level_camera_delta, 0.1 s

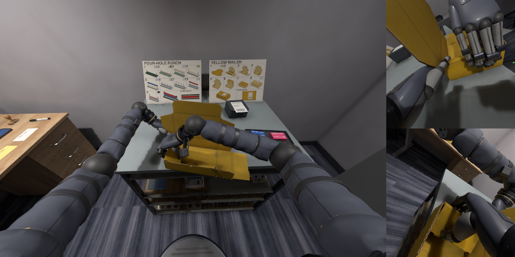R -99 498 336, 0 100 1, -99 0 16, 55, tips 15 12 125, 21 81 125, 4 82 125, -12 83 122, -28 84 109. L -137 537 454, 10 96 -26, -99 10 -1, 29, tips 55 -104 74, 27 -144 96, 5 -154 102, -17 -141 103, -40 -123 85. Base. Head -2 44. Camera 1410, 0 69 72, 100 0 0

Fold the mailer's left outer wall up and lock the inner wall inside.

R500505509499500500497t501499500i500495501m500496501r500495500l500494500 L495519502500499505502t485503509i500500500m500500499r500496495l500499499 B500500500
